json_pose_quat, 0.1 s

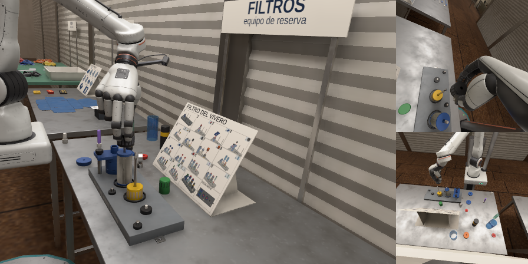R 354 -379 243, 0 3 -100, -51 -86 -2, 40, tips 21 36 176, 34 97 178, 9 97 178, -14 61 79, -31 59 72. Base. Camera 83 -1154 507, 53 79 -29, 84 -53 9
{"arm": {"position": [0.354, -0.379, 0.243], "rotation": [0.013, -0.964, 0.266, 0.005], "gripper": 0.040, "thumb": [0.021, 0.036, 0.176], "index": [0.034, 0.097, 0.178], "middle": [0.009, 0.097, 0.178], "ring": [-0.014, 0.061, 0.079], "little": [-0.031, 0.059, 0.072]}, "base": [0.000, 0.000, 0.000]}

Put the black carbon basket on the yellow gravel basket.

{"arm": {"position": [0.354, -0.394, 0.232], "rotation": [0.004, -0.966, 0.258, 0.001], "gripper": 0.025, "thumb": [0.022, 0.053, 0.172], "index": [0.033, 0.088, 0.176], "middle": [0.008, 0.088, 0.175]}}
